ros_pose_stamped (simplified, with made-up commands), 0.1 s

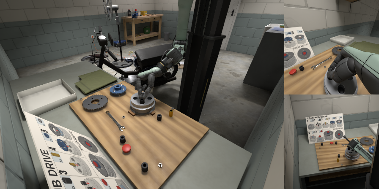R 464 267 128, 40 47 -79, 79 -61 4, 0, tips 20 45 148, 22 63 151, 8 52 89, -13 49 80. Base. Camera 668 815 534, -29 -77 -56, -93 36 -2
pose: {position: {x: 0.4641, y: 0.2672, z: 0.1280}, orientation: {x: -0.845, y: -0.423, z: -0.302, w: 0.127}}
gripper: {position: 0.0000}
thumb: {thumb_x: 0.0198, thumb_y: 0.0447, thumb_z: 0.1485}
index: {index_x: 0.0222, index_y: 0.0628, index_z: 0.1505}
middle: {middle_x: 0.0084, middle_y: 0.0521, middle_z: 0.0894}
ring: {ring_x: -0.0134, ring_y: 0.0486, ring_z: 0.0797}
base: {forward: 0.0000, left: 0.0000, turn_left: 0.000}

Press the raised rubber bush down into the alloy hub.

pose: {position: {x: 0.4641, y: 0.2673, z: 0.1160}, orientation: {x: -0.845, y: -0.423, z: -0.302, w: 0.127}}
thumb: {thumb_x: 0.0198, thumb_y: 0.0487, thumb_z: 0.1485}
index: {index_x: 0.0221, index_y: 0.0616, index_z: 0.1504}
middle: {middle_x: 0.0083, middle_y: 0.0527, middle_z: 0.0890}
ring: {ring_x: -0.0131, ring_y: 0.0489, ring_z: 0.0789}
